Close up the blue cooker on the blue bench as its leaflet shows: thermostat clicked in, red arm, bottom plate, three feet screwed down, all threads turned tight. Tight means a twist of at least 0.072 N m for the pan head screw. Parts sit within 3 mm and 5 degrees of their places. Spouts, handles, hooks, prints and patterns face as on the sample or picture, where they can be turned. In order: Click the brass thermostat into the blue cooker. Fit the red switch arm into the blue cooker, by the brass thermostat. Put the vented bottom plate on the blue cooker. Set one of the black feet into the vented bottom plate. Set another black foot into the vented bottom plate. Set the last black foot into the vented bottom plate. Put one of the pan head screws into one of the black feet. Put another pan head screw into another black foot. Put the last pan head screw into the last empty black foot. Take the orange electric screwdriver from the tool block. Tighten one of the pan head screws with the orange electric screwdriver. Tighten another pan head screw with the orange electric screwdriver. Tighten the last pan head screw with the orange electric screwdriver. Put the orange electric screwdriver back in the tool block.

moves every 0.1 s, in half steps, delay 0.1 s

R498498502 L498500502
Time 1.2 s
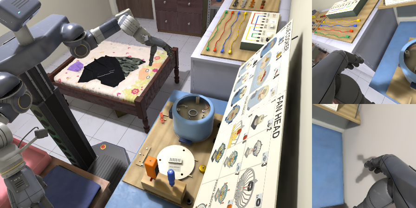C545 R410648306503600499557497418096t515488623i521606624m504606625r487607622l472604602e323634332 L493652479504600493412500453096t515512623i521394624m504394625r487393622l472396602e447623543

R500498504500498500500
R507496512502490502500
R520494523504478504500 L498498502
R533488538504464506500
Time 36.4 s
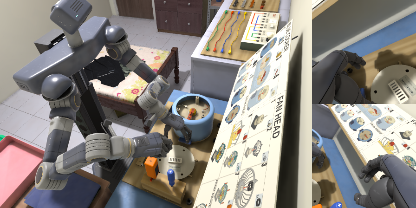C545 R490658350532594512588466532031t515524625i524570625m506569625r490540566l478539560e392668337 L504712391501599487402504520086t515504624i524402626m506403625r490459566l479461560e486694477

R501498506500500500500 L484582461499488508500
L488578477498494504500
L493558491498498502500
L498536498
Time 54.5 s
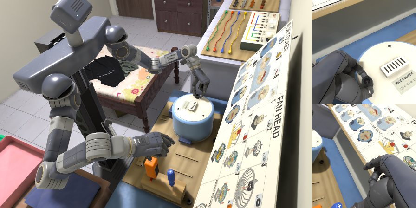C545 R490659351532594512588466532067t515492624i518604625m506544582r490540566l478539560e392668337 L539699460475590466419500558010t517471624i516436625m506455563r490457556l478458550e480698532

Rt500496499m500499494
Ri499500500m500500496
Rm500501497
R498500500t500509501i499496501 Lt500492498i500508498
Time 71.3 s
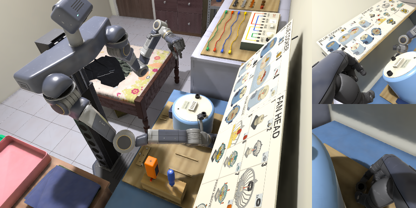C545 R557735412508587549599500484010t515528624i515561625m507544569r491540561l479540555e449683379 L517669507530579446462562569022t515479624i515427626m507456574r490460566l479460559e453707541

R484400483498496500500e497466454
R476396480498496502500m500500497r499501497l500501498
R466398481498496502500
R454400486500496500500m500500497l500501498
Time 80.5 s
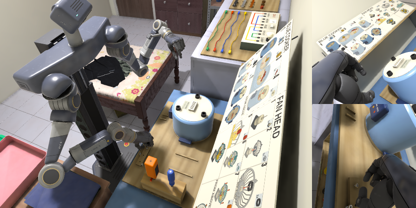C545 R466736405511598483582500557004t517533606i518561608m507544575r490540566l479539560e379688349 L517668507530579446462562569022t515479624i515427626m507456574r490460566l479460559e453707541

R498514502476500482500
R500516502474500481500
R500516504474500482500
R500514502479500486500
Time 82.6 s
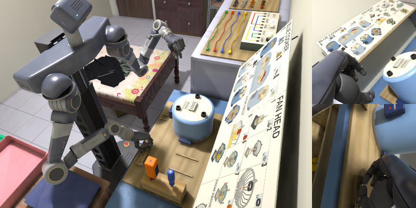C545 R467741405528587459582500557000t518535606i519554608m507544569r491540561l479539555e375695357 L517668507530579446462562569022t515479624i515427626m507456574r490460566l479460559e453707541

R498474500m500500497
R504450502500498500500
R513428505m500501498r499501499l500501499
R525414510500498500500
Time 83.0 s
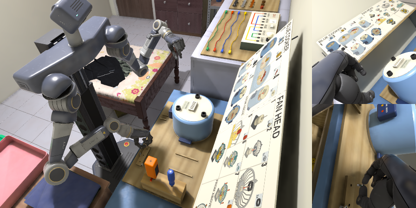C545 R468731406529587459582500558000t518535606i519554608m507544566r490540559l479540553e379696356 L517668507530579446462562569022t515479624i515427626m507456574r490460566l479460559e453707541

R542410516500496500500
R555414525500494500500m500500499r500501499
R563422530498492500500
R572430533498492498500
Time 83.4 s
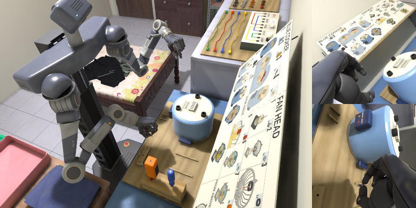C545 R480713411530587461579501561000t518535606i519554608m507544565r490541558l478541553e400702362 L517668507530579446462562569022t515479624i515427626m507456574r490460566l479460559e453707541

R578434538500492498500e633466505
R579440544502490498500e625448504
R581444548502488498500
R580452552500488498500
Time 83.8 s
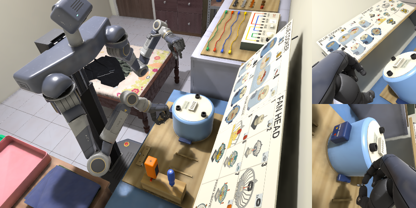C545 R500698422533587463574501568000t518535606i519554608m507544564r490542558l479541553e428692364 L517669507530579446462562569022t515479624i515427626m507456574r490460566l479460559e453707541

R580458558500486498500
R579464562500486496500
R577472565502486498500
R573480569502486498500
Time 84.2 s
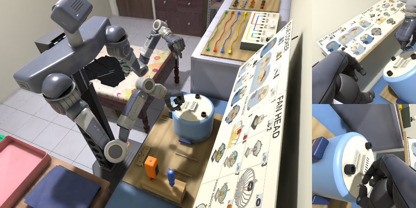C545 R516692434536587466567501574000t518535606i519554608m507544564r490542558l479541553e446682372 L517669507530579446462562569022t515479624i515427626m507456574r490460566l479460559e453707541

R570490575500486498500e553462551
R566502578500486498500e548466556
R560512578502488498500e538476558
R547518566502492498500
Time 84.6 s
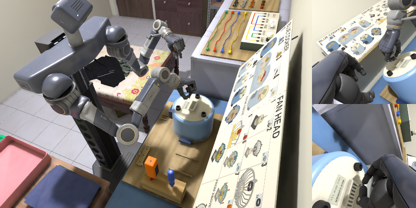C545 R531691452539587470560501580000t518535606i519554608m507544564r490542558l479541553e457674385 L517669507530579446462562569022t515479624i515427626m507456574r490460566l479460559e453707542

R533518545500494496500
R519514524
R505508508
hold
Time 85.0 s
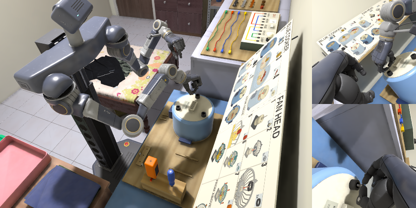C545 R536694459541587471557500582000t518535606i519554608m507544564r490542558l479541553e459673391 L517669507530579446462562569022t515479624i515427626m507456574r490460566l479460559e453707542

hold
hold
R508500497
R518502496
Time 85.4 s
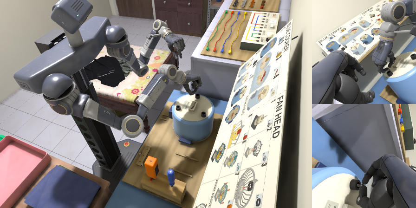C545 R537695459541587471557500582000t518535606i519554608m507544564r490542558l479541553e459673391 L517669507530579446462562569022t515479624i515427626m507456574r490460566l479460559e453707541

R516502498
R506502499
R500504498
R498508498
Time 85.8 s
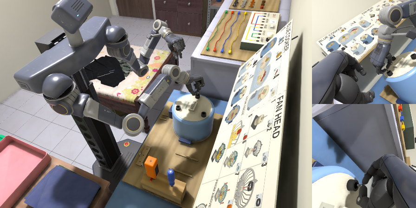C545 R539696458541587471557500582000t518535606i519554608m507544564r490542558l479541553e460673392 L517669507530579446462562569022t515479624i515427626m507456574r490460566l479460559e453707541

R498510498
R498508498
R496508498
R496508498
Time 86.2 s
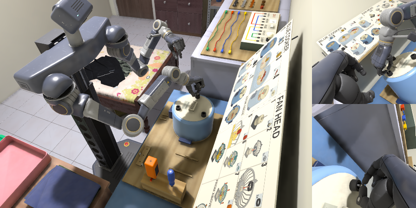C545 R539698458541587471557500582000t518535606i519554608m507544564r490542558l479541553e459674392 L517669507530579446462562569022t515479624i515427626m507456574r490460566l479460559e453707541

R496506498
hold
hold
hold
Rt500502500i501498499
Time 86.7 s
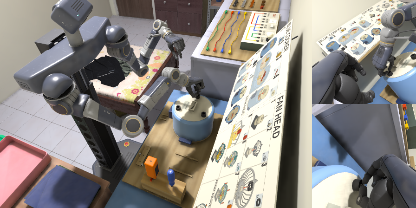C545 R539699458541587471557500582000t518535606i519554608m507544564r490542558l479541553e459674392 L517669507530579446462562569022t515479624i515427626m507456574r490460566l479460559e453707541

Rt501500500i500499500
Rt500498500i500502500
Rt500497500i499503500
Rt499496500i499507500m500500502r500500501l500500501
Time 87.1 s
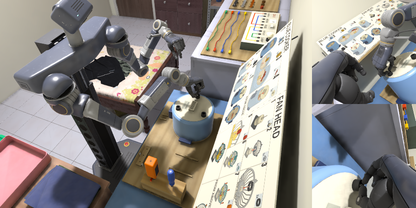C545 R539699458541587471557500582003t518533606i519557608m507544564r490542558l479541553e459674392 L517669507530579446462562569022t515479624i515427626m507456574r490460566l479460559e453707541

Rt499499500m500499505r500499504
Rm500500506l500499502
Rt500501500m500500506r500500504l501498503
Rm499500505r500501503l501498503
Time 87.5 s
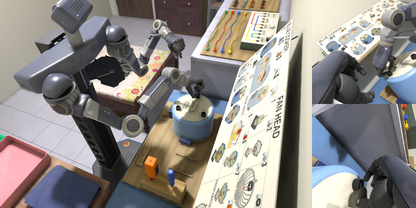C545 R539699458541587471557500582005t517533606i518561608m507544572r490541562l479539556e459674392 L517669507530579446462562569022t515479624i515427626m507456574r490460566l479460559e453707541

Rm499500502r500500502l501499503
Rm500500502r500500502l500500502
Rm500500501l500500502
R496490500r500500502
R492476501r500499501l500500501
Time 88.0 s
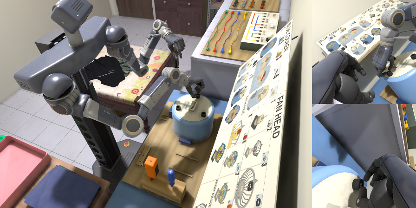C545 R539698458541587471557500582005t517533606i518562608m506543574r490541565l479539559e459674392 L517669507530579446462562569022t515479624i515427626m507456574r490460566l479460559e453707541

R474472503
R444482508
R419494510500500502500e488514481
R402502510500502502500e484520480
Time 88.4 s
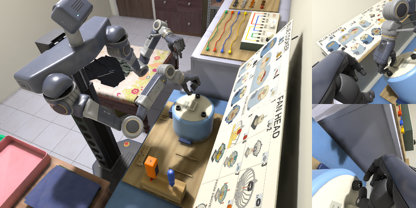C545 R526694460541587472558500582005t517533606i518562608m506543574r490540566l479539559e458675389 L517668507530579446462562569022t515479624i515427626m507456574r490460566l479460559e453707541

R398508506500504502500e478530480
R396520502502504504500e474536484
R397528494502504504500
R400536486503504506500
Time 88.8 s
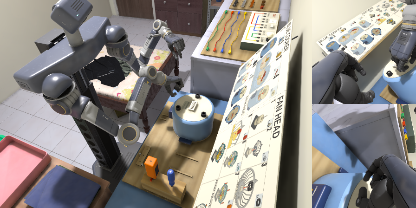C545 R507698461539588472559499580005t517533606i518562608m506543574r490540566l479539559e452683385 L517669507530579446462562569022t515479624i515427626m507456574r490460566l479460559e453707541

R407542475503506506500
R414546464503508506500
R419548454505510508500e430550463
R426550443505510510500e417548456
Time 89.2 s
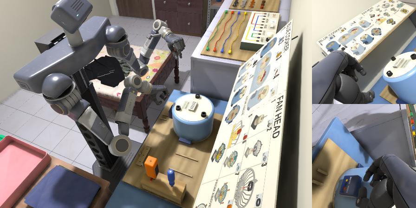C545 R488708453534590473564499577005t517533606i518562608m506543574r490540566l479539559e438695378 L517668507530579446462562569022t515479624i515427626m507456574r490460566l479460559e453707541

R435548434507510509500e401544454
R440544428507512509500e389538453
R446538421507512509500e383524451
R453534416507512509500e384506447
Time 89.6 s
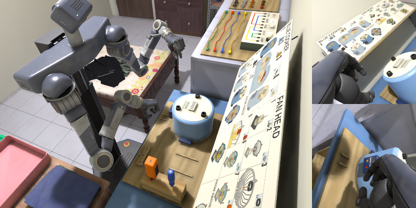C545 R473719436525594476571499571005t517533606i518562608m506543574r490540566l479539559e414703368 L517668507530579446462562569022t515479624i515427626m507456574r490460566l479460559e453707541

R457530414507512509500e386486443
R459528410509512509500e385468439
R460526405509514509500
R460524402509514509500
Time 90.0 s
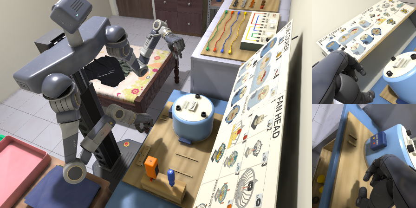C545 R466725419518596480576499565005t517533606i518562608m506543574r490540566l479539559e389697355 L517669507530579446462562569022t515479624i515427626m507456574r490460566l479460559e453707541

R460526405509512507500
R465532411509512507500
R473536428507510505500
R484536457502506504500
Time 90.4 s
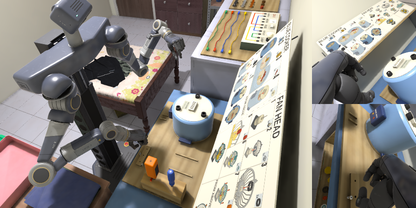C545 R458732401512598485581499558005t517533606i518562608m506543574r490540566l479539559e367683349 L517668507530579446462562569022t515479624i515427626m507456574r490460566l479460559e453707541

R492528481
R497514494
R498502500500500500500
hold
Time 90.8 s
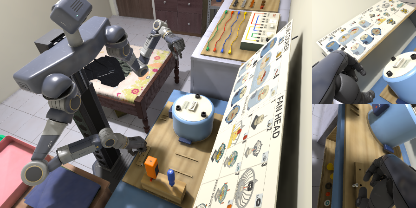C545 R457736398510598485582500557005t517533606i518562608m506543574r490540566l479539559e365681349 L517668507530579446462562569022t515479624i515427626m507456574r490460566l479460559e453707541

R498498500
R498502500496500496500
R498510502487500489500
R498514504478500484500
R498514504472500483500
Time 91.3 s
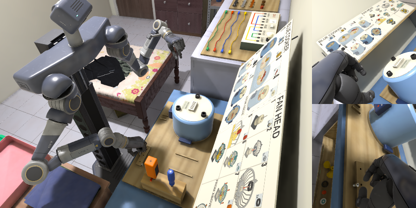C545 R457737398517596476582500557005t517533606i518562608m506543574r490540566l479539559e362685354 L517668507530579446462562569022t515479624i515427626m507456574r490460566l479460559e453707541

R500514504472502481500e483528534
R500514504476500482500e492514519
R500514502483500488500e499506508
R500510500e504500498
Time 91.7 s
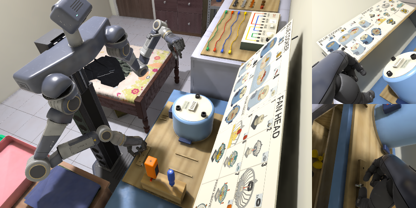C545 R458740398528587460582500557005t517533606i518562608m506543574r490540566l479539559e360690358 L517668507530579446462562569022t515479624i515427626m507456574r490460566l479460559e453707541

R498506500498500498500e507496493
hold
hold
hold
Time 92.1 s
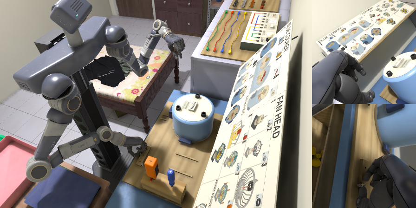C545 R458741398528587459582500557005t517533606i518562608m506543574r490540566l479539559e360689358 L517668507530579446462562569022t515479624i515427626m507456574r490460566l479460559e453707541

Rt500505500i500495500
Re507496491
R500500500i501495500
Ri501495500
Rt500497500i500497500
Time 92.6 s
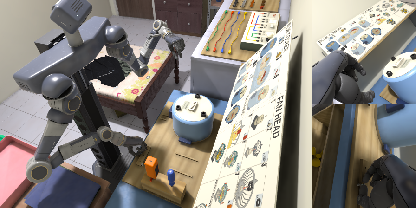C545 R458741398528587459582500557000t517537606i519556608m506543574r490540566l479539559e361689356 L517668507530579446462562569022t515479624i515427626m507456574r490460566l479460559e453707542

Rt501499499i500498498
Rt501502498i500498498m500500497r500500497l501501498
Rt501502498i501498498
Rt500503499i501496499m500500497r500500497l501500497
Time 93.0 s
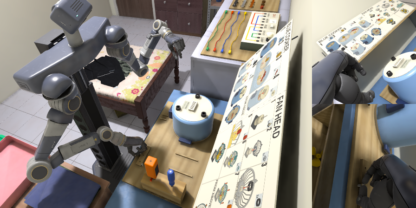C545 R458741398528587459582500557000t518536606i519555607m506544572r490540564l479540558e361689356 L517668507530579446462562569022t515479624i515427626m507456574r490460566l479460559e453707542

Rm500500497r500500497l500500498
Rm500500497r500500497l500500498
Rt500504499i500496498m500500497r500500497l500500498
Rm500500497l500501498
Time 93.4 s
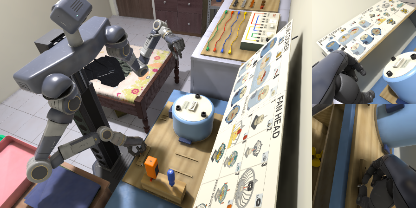C545 R458741398528587459582500557000t518535606i519554608m506544568r490540560l479540555e361689356 L517668507530579446462562569022t515479624i515427626m507456574r490460566l479460559e453707542

Rm500500497r500501498l500501498
hold
hold
R498502500m500501499r499501499l500501499
hold
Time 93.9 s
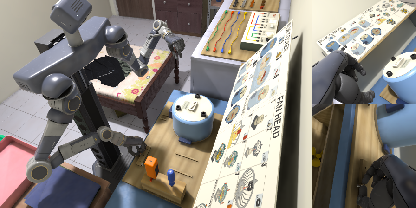C545 R458741398528587459582500557000t517536606i519554608m506544565r490541558l479541553e361689356 L517668507530579446462562569022t515479624i515427626m507456574r490460566l479460559e453707542

hold
R498484500e512486483
R502466500
R518450500500498500500t501503498i501498498m500500501r500501500
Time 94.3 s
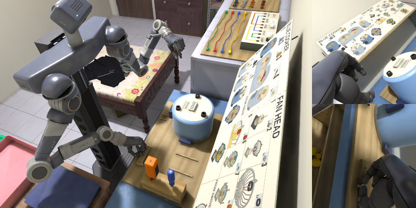C545 R458739398528587459582500557000t517536607i519554608m506545564r490541558l478542552e364687354 L517668507530579446462562569022t515479624i515427626m507456574r490460566l479460559e453707541

R536438500t501502499m500500502r500500501l501499501
R557434502500496500500i500498499r500500502l501499502
R571436505500494500500t500502499m500499502
R579440508498492500500
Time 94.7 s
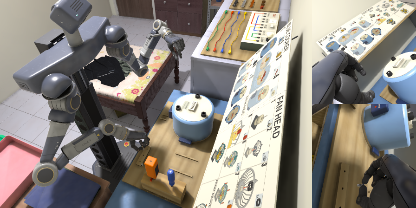C545 R470724399529587460580500559000t518536606i519554608m506544566r490541559l479541554e379689350 L517668507530579446462562569022t515479624i515427626m507456574r490460566l479460559e453707541

R579442510500490498500
R580442514500490498500t500503499i501497499
R580442518500490498500e610472491
R579442524500490498500t500504498i501496498m500501499e606462493
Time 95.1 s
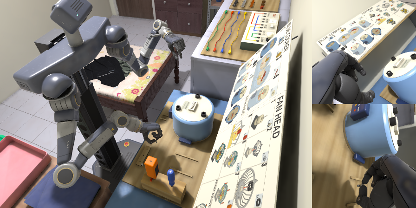C545 R486713401531587462576501565000t518536606i519554608m506543567r490542560l479541554e403687348 L517668507530579446462562569022t515479624i515427626m507456574r490460566l479460559e453707541

R579444526500488498500t500505498r500500499l500500499
R578446532500488498500m500501498r500501498
R576448539500488498500
R575454543500486498500l500501499
